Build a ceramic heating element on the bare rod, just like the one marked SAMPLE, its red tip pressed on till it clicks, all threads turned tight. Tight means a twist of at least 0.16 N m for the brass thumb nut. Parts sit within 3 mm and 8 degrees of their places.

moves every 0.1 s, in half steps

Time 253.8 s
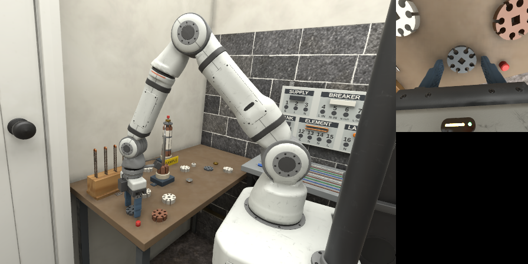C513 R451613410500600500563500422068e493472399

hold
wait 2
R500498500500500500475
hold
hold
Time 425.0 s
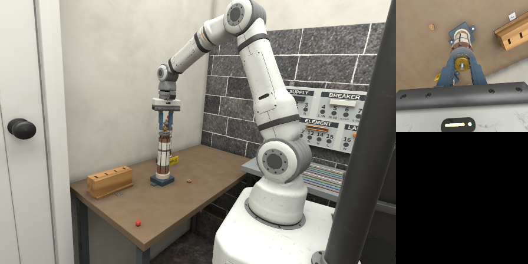C513 R468553471500600500407500464027e528454413

R501500504500610500500
R501500504502612500500
R501500504502612500500
R501500504500610500500
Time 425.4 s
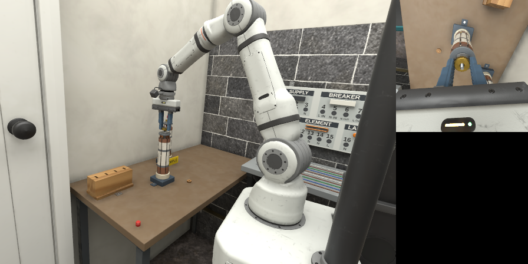C513 R468553471500600500411500545027e529454413

R501500504500610500500
R503500504502612498500
R503500504500612498500
R503500504500612500500
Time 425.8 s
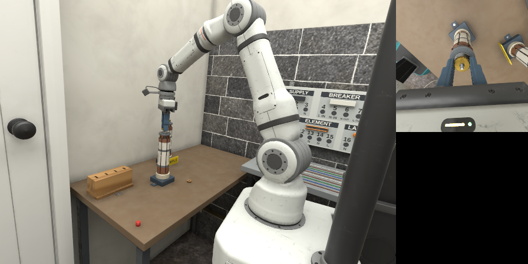C513 R468553471499600500474500596027e528454413

R502500502500610500500
R502500502500610498500
R502500502500604498500
R502500502500566500500
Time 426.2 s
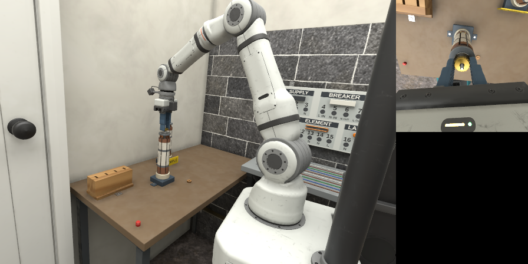C513 R468553471500600500548500588027e528454413

hold
hold
R502500502500500498500
hold
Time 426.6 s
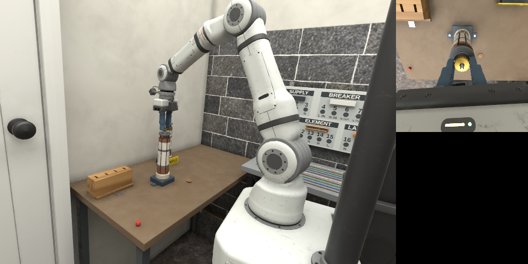C513 R468553471500600500552500585027e528454413

hold
R502500502500452500510
R502500502500406500506
R502500502502388500500
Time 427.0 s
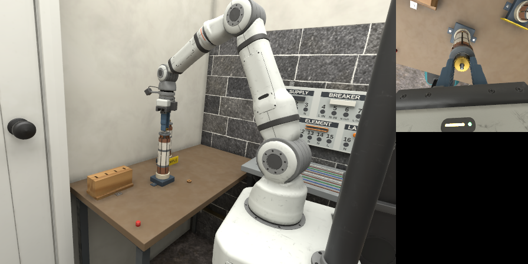C513 R468553471500600500511500599032e528454413

R502500502500386500500
R500500498500388500500
R500500500500390500500
R500498500500390500500
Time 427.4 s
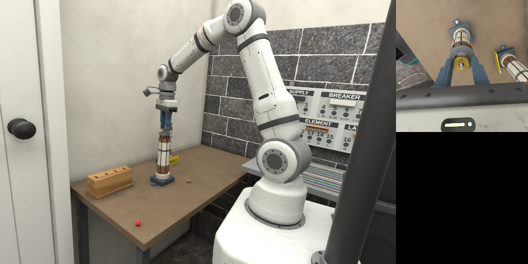C513 R468553471500600501433500575033e528454413

R500498500500388500500
R500500500500388500500
R500500500500390500500
R500500500500390500500
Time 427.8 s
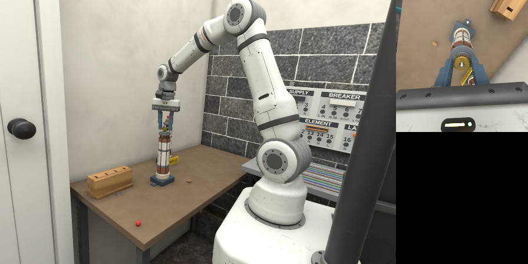C513 R468553471500600501400500501033e528454413

R500500500500388500500
R502498500500388500500
R502498500500390500500
R500500500500390500500
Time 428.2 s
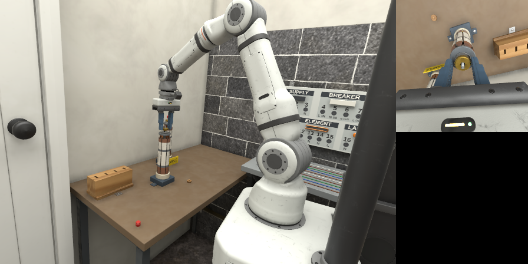C513 R468553471500600501432500426033e529454413

R500500500500388500500
R500500500500388500500
R500498500500390500500
R500500500500390500500
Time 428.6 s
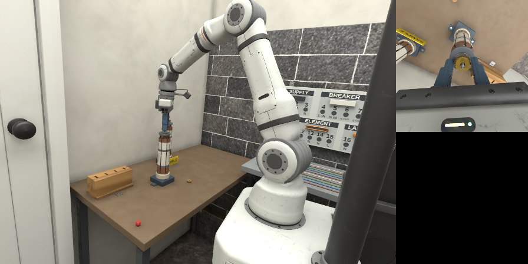C513 R468553471500600500509500400033e529454413

R500500500500388500500
R500500500500388500500
R500498500500390500500
R500498500500390500500
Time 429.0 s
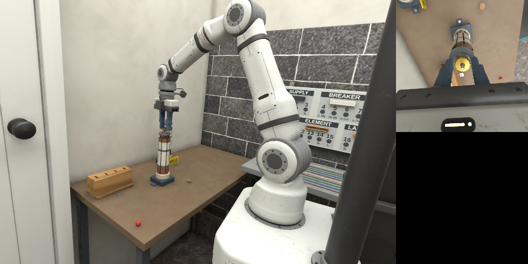C513 R468553471500600500580500440033e528454413

R500500500500388502500
R500500500500388502500
R502500500502390500500
R500498500502390500500
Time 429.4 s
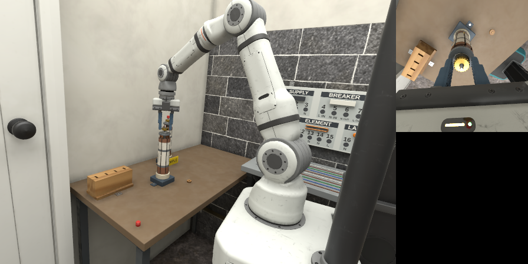C513 R468553471500600501598500519033e529454413

R500498498500396500500
R500500500500436500500
R500500500500478500500
hold
